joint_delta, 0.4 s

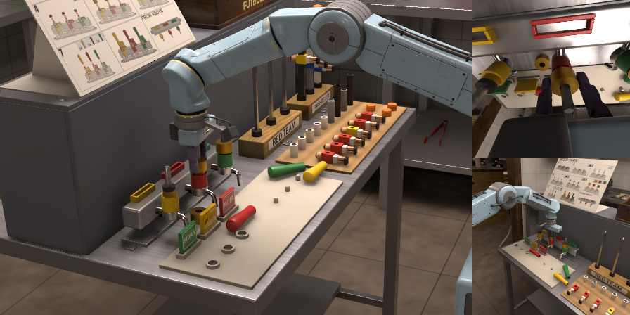R joints -1 64 -1 52 -21 76 -28, 749 13 111, -1 0 -100, 12 -99 0, 36. Torso joints 576. Base. Camera 8 1260 741, 42 -82 -39, -89 -44 -4

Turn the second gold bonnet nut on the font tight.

R466536387426588551953490 B500500500
